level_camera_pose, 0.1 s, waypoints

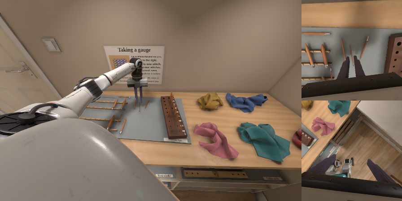R 344 213 -122, 7 99 13, 51 8 -86, 128. L -83 482 546, 1 98 -18, 100 0 8, 18. Base. Head 42 41. Camera 544, 0 66 75, 100 0 0
R586553219507599513551508414128 L479620386501598482600500508018 B500500500 E500500

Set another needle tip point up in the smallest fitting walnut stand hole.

R586553219507599513551507414128 L479621386 E499500
